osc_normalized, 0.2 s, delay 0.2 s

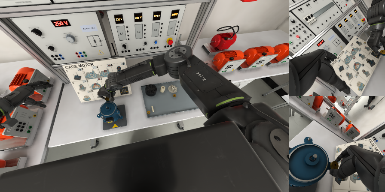R 455 160 179, 0 0 -100, 34 94 0, 13, tips 13 22 105, 12 58 105, 5 38 58, -8 35 52, -18 34 47. L 430 382 337, 38 -18 -91, -82 38 -42, 81, tips 13 10 103, 18 -89 104, 3 -90 105, -11 -90 102, -24 -88 86. Base. Camera 119 -11 720, 49 -10 -87, -20 -98 0

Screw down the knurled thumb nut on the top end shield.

[0.000, 0.000, 0.000, 0.000, 0.000, 0.000, 0.74, -0.061, 0.034, 0.000, 0.058, -0.031, 0.000, 0.000, 0.000, 0.000, 0.000, 0.000, 0.000, 0.000, 0.000, 0.000, 0.000, 0.000, 0.000, 0.000, 0.000, 0.000, -1.00, 0.000, 0.000, 0.000, 0.000, 0.000, 0.000, 0.000, 0.000, 0.000, 0.000, 0.000, 0.000, 0.000, 0.000, 0.000, 0.000, 0.000, 0.000]
